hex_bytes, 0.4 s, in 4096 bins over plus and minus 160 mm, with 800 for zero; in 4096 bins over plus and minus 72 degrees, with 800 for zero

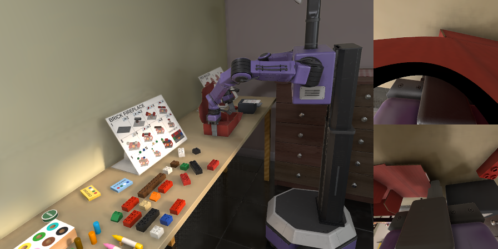R 272 601 1751, 28 93 -24, 48 9 88, 0. L 108 609 1411, -1 100 0, 43 1 90, 13. Base. Camera 624, -4 36 93, 99 10 0

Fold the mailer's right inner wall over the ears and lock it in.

7A16EA79F9E4998818FFF800800800800800800F75800800800
